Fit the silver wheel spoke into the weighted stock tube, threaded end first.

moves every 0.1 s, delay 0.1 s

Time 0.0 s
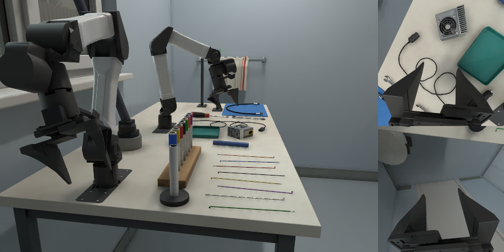C514 R451556373528590468596476516075 L544558565533591475406529482075

hold
R508499500500499500500 L504499496500502498500
R521498499500496501496 L511497491500505495497
R536496499499494501500 L520494483500509492500
R549495501498491502496 L527491477500513488500
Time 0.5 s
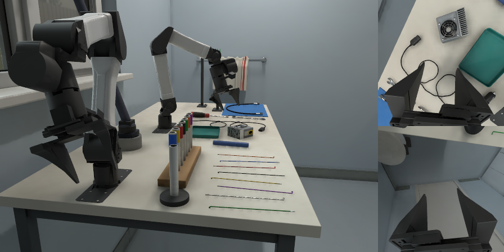C514 R456556373529591469595476519071 L546558563535590474406532485072

R556495503498489502500 L529489472500515486500
R559495505498488502497 L528489468500516486496
R558497507498488503500 L526488465499516486500
R558499510498487503495 L524487463499517486500
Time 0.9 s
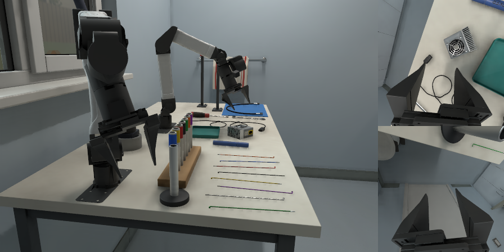C514 R477554375531591472592479533064 L557554553544583467412547502068

R558501513498486503500 L522486461499517486500
R557503515498484503495 L520486460499516486497
R556506517498483503500 L518487458498516486500
R554509520498481503495 L516488456498517486500
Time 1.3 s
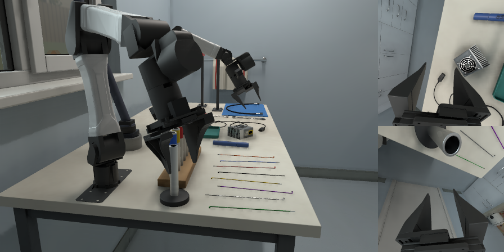C514 R498555380533591476584484551054 L565549538551575457424562519065

R549511522498481503500 L514488455497517486500
R543513524498480504495 L512488455497516486496
R536515524497480504500 L508487455497516487500
R531517525497479504495 L505487453497516487500
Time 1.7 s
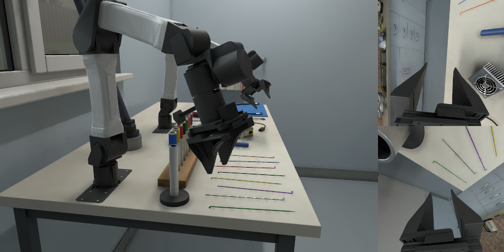C514 R516559389534592482569488571044 L571545522553564444441575530061

R525518524497479503500 L502486453496516486500
R520519523498480503495 L499487453496516486497
R515520520497480503500 L495486453496516486500
R511521518497479504495 L493486452496516486500
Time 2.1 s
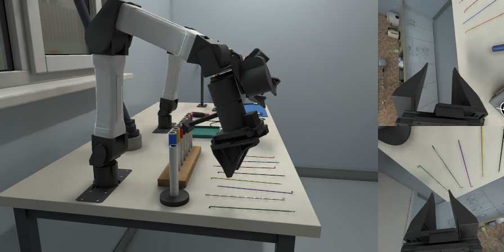C514 R525566398534593488549493587034 L571540504550552431462585537058

R508520515497479504500 L490486452495516486500
R506519512498479504497 L488487452495516487497
R504517509498481503500 L487489457495514488500
R502514506499485503500 L487491464496512490500
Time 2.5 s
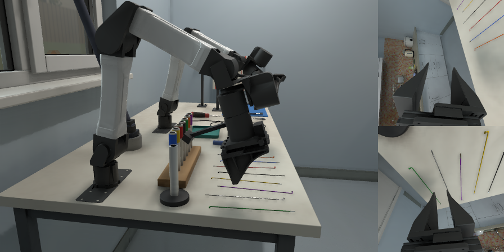C514 R527573404531595494525499597026 L568535487543540419484592537055

R501510503499490502500 L490494475497509493500
L495497487
hold
hold
